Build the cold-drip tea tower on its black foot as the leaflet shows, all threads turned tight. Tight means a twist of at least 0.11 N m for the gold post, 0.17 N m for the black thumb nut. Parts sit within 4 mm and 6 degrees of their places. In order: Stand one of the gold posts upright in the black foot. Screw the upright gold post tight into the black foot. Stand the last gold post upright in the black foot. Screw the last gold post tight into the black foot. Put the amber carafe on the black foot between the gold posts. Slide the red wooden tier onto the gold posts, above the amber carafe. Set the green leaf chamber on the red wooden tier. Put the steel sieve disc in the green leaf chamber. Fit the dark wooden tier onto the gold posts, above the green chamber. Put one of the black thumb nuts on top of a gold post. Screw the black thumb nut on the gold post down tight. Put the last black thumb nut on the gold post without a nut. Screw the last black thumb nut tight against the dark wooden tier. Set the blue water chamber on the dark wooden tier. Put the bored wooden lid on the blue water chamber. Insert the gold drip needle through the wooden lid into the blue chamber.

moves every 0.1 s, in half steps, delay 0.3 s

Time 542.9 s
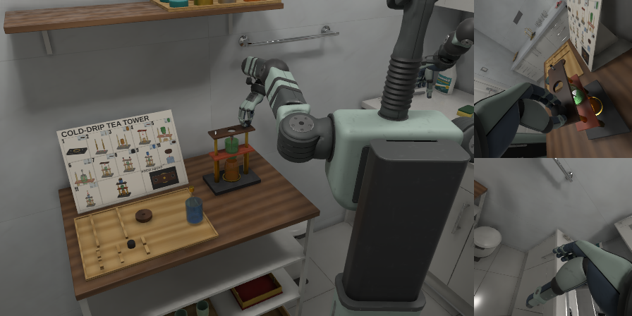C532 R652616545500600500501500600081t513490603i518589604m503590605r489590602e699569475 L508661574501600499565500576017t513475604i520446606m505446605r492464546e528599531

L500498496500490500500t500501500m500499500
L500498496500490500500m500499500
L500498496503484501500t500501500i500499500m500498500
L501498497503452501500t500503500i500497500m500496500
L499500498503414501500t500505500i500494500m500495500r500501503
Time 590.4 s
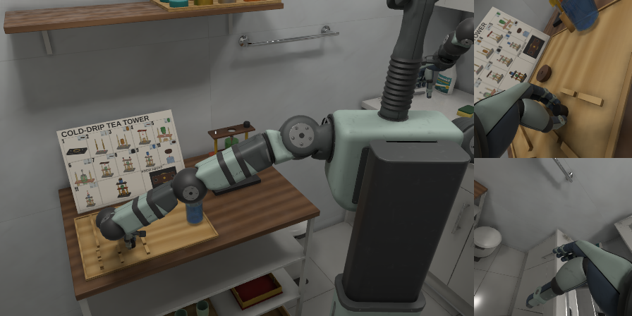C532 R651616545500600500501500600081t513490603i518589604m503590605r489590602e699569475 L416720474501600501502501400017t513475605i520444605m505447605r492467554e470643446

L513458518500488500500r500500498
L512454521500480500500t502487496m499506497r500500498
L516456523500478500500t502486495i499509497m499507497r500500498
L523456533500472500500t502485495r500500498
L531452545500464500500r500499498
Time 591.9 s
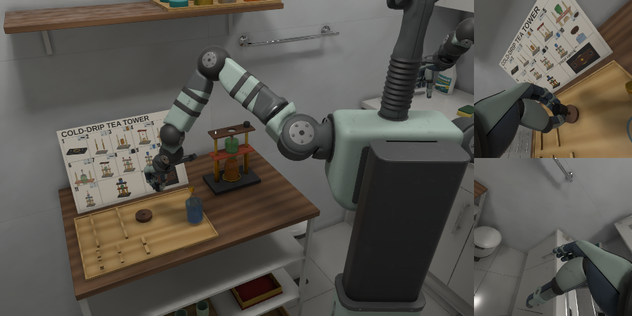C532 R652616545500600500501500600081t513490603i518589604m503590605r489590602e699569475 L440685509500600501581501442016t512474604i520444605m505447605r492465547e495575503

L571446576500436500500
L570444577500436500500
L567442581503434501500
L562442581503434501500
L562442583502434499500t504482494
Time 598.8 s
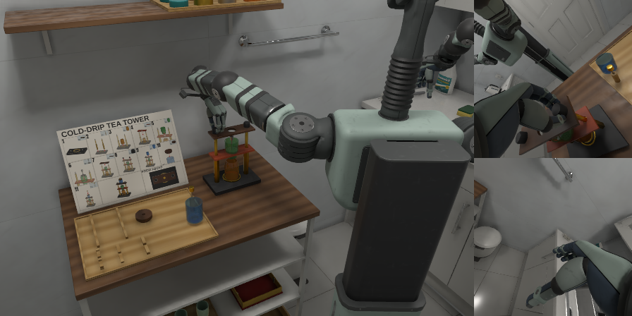C532 R652616545500600500501500600081t513490603i518589604m503590605r489590602e699569475 L480661560501600498452503588016t512474604i519444605m505447605r491464546e495603519

L502502495498594501500e565484528
L502500495498566501500e557492525
L502500495497530499500
hold
hold
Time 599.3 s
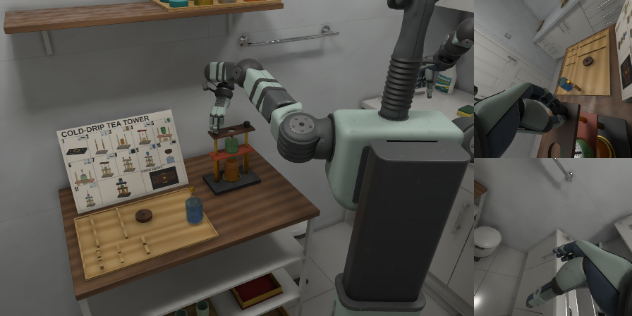C532 R652616545500600500501500600081t513490603i518589604m503590605r489590602e699569475 L480661559498600498532503595016t512474604i519444605m505447605r491464546e511597526

L501500497503494501500t501485495i499511497m500506498
L501500497503490501500t501493498i500505499m500503499
L498500496502490499500t501500500i499500500m500500499
L498500496503490496500t500501500i499499500m500499500
L498500496505490497500
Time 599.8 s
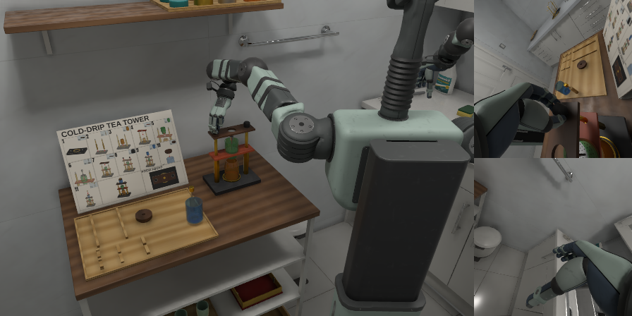C532 R652616545500600500501500600081t513490603i518589604m503590605r489590602e699569475 L480661559498600498533503594016t512474604i520444605m505447605r491464546e512597526

L496500496505484497500t501500500i500499500m500499500
L496500496504454498500t501501500i500498500m500498500
L498500496503418501500t501506500i500495500m500494500r500501501
L500498496503398501500t501506500m500494500r500501504
L500498496503390501500i501498500m500496500r501502505
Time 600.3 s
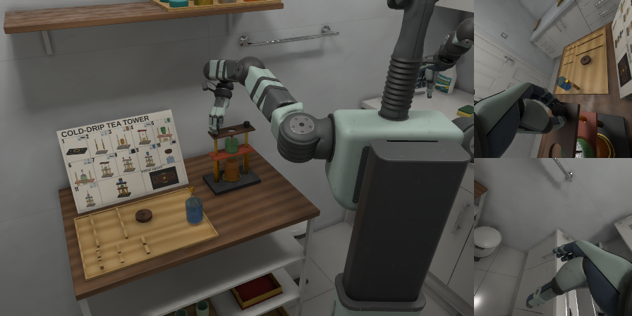C532 R652616545500600500501500600081t513490603i518589604m503590605r489590602e699570475 L480661559501600501514499599021t512477605i519442605m505445605r491464546e507595524

L501498497500386500500t500501500i501501500m500499500r501502505
L501498497500386500500r500501505
L501498497503384501500
L501498497503388501500
L500498496503386501500r500500501
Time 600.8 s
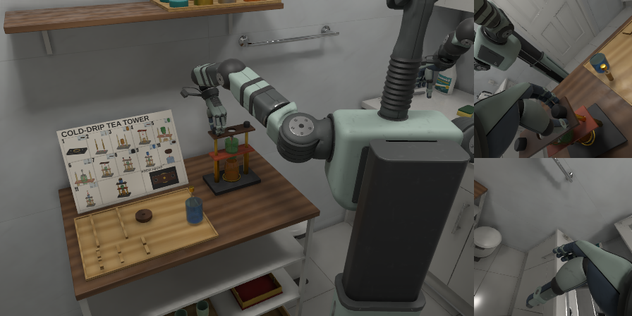C532 R652616545500600500501500600081t513490603i518589604m503590605r489590602e699570475 L480661559500600501426500567030t512482605i520439605m505439605r492467553e493594514

L500498496501386502500
L501498497501386502500
L502498499503388501500e465468408
L502498499503386501500
L501498497503386501500
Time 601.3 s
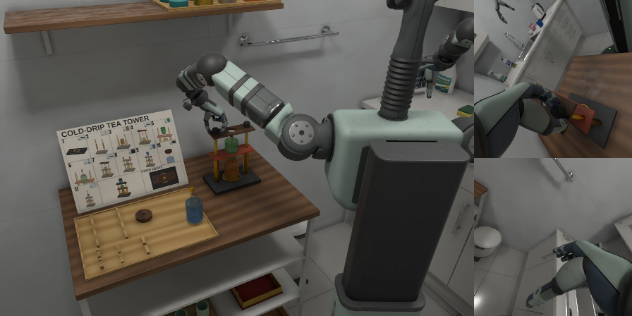C532 R652616544500600500501500600081t513490603i518589604m503590605r489590602e699570475 L481661559499600500404499473030t512482605i520440605m505440605r491467555e482583494

L501498497504388503500
L501496497504388503500e523454475
L500496500504386503500e563424520
L503496501503384501500e585420554
L504498500504386500500
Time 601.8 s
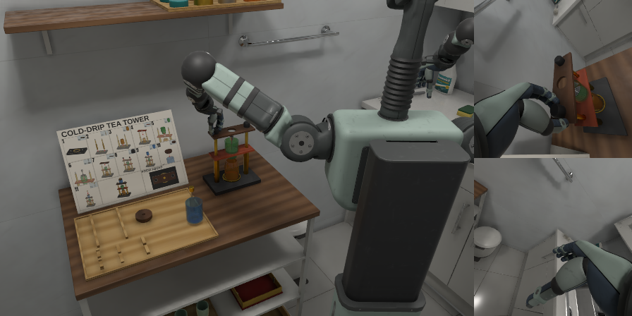C532 R651616544500600500501500600081t513490603i518589604m503590605r489590602e699569475 L482662559500600499462499407030t512482605i520440605m505440605r491467555e477579477

L502498499504388500500
L499498498504386500500
L500498500504386500500
L502498499503388501500
L502500499503388501500
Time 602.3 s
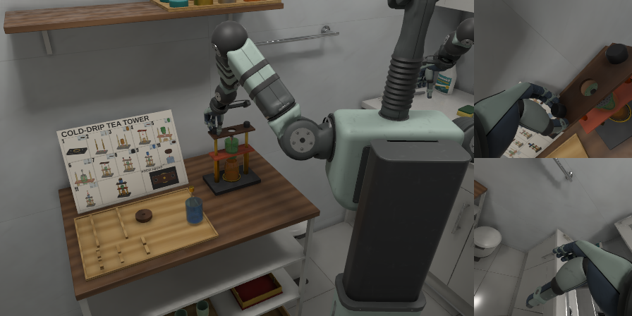C532 R652616545500600500501500600081t513490603i518589604m503590605r489590602e699569475 L481662559500600498567499426030t512482605i520440605m505440605r491467555e499563493

L502498499503384501500
L499500498503384501500
L498500496503388501500
L498500496502388499500
L498498496502394499500e548590565
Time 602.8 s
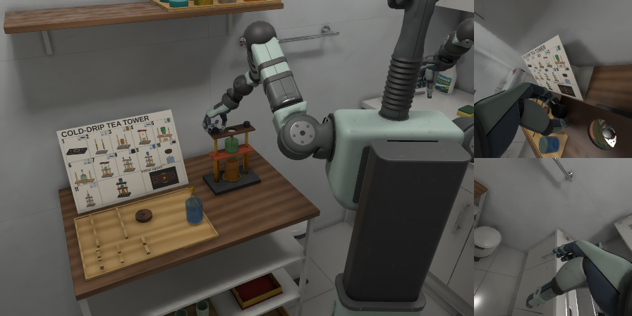C532 R652616545500600500501500600081t513490603i518589604m503590605r489590602e699569475 L481661559500600499598500519030t512482605i520440605m505440605r491467555e517571514

L501500497502402499500
L503498501502408499500e541602547
L503498501504406498500e517592534
L504494498502412499500
L502496495500444500500e479536504
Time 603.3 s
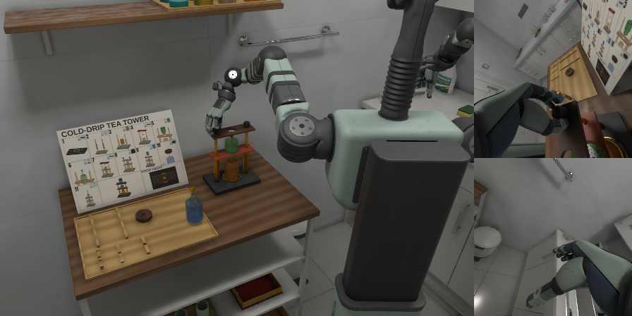C532 R652616545500600500501500600081t513490603i518589604m503590605r489590602e699569475 L480662559501600501543499590030t512482605i520440605m505440605r491467555e527594529

L499498494
hold
hold
hold
Lt500499500
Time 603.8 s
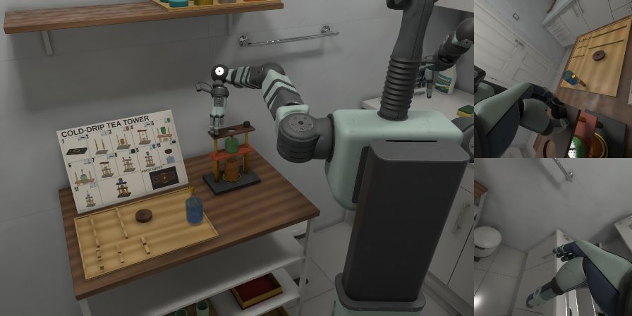C532 R652616544500600500501500600081t513490603i518589604m503590605r489590602e699570475 L480661559500600501502499600030t512482605i520440605m505440605r491467555e526602531

L501498497500504500500t500495500i500504500m500503500
L501498497500506500500t500494500i500505500m500505500
L503498496500508500500t500494500i500505500
L503498496500510500500t500497500i500505500m500505500
L501498497500510500500t500500499i500504500m500505500
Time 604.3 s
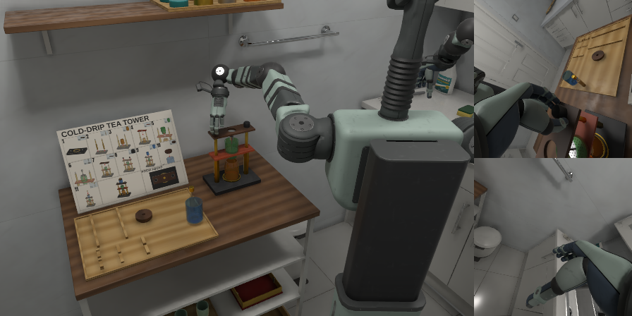C532 R652616545500600500501500600081t513490603i518589604m503590605r489590602e699570475 L480661559500600501504499600026t513479605i520442605m505441605r491467555e526602531

L500498496500516500500t501492498i499503499m500502499
L500500496502548499500t501484495i499506498m500504498r500500498
L497500495499584498500t501483495i499506498
L499498494497606499500t501486496r500500497
L499498494498610501500i499507498
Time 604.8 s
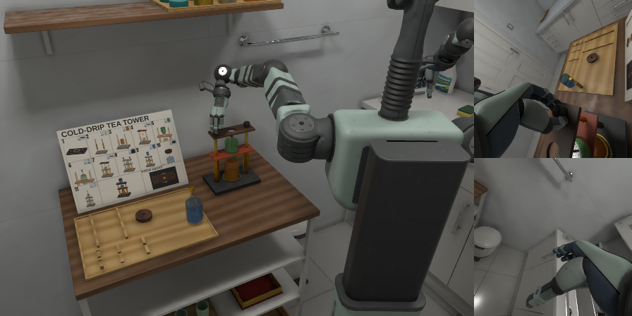C532 R652616545500600500501500600081t513490603i518589604m503590605r489590602e699570475 L480661559500600501516499599019t513477605i520446606m505446605r491467555e527600531

L498500496500612500500t501485495i499508497m500504498r500500498
L498500496500614500500t501483495i499509497m500505498r500500498
L498498496500614500500t501481494i498510497m500506497r500500498
L499498498500614500500r500500498
L497500499500612500500t500482494r500499498
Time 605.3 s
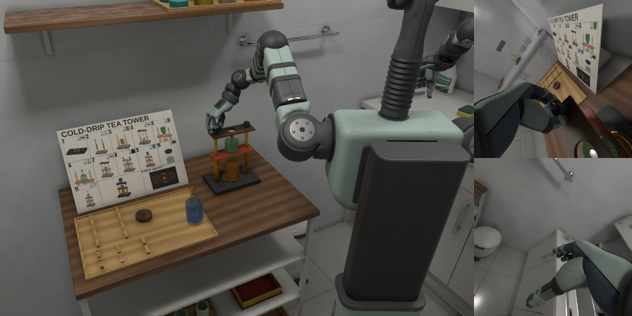C532 R652616544500600500501500600081t513490603i518589604m503590605r489590602e699570475 L481661558501600499594499534017t513475604i520445605m505447604r491466551e523572517

L496500497500612500500t500485495i499510497m499506498r500499498
L499498498498612501500t500489497i499509498m499504499
L497498499498612501500r500499499
L497500499497612499500m500505498r500499499
L499500498497612499500i499508497r500499499
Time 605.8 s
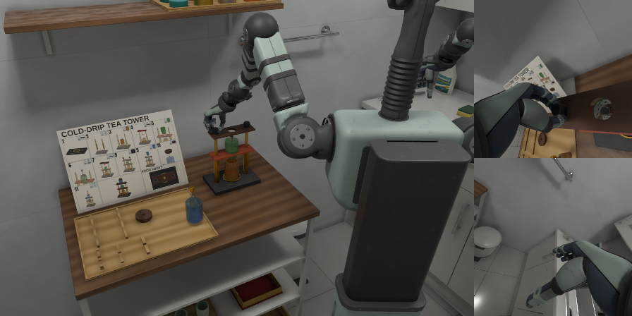C532 R652616544500600500501500600081t513490603i518589604m503590605r489590602e699570475 L481662559500600499578499438017t513474604i520444605m505446605r491465548e511560499

L499498498498614501500t500486495i499509497r500499499
L502498499498616501500t501484495i499510497m500506498
L502498499498616501500t500486495i499509497m500505498
L502498499498614501500t500488496i499508497m500504498
L502498499498614501500t501487496i499508498
